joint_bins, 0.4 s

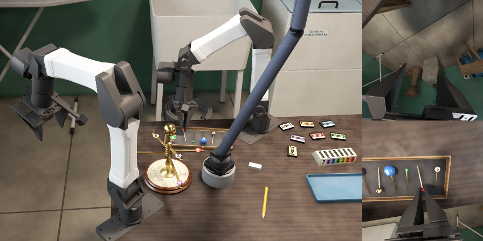R joints 41 5 122 51 80 78, 219 -69 31, -10 14 -99, 60 79 6, 9. L joints -10 -2 97 67 88 0, 349 349 163, 31 3 -95, -17 99 -2, 75. Camera -591 815 946, 55 -59 -59, -71 -70 4

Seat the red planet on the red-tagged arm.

149 95 135 118 138 111 21 128 128 128 128 128 128 255
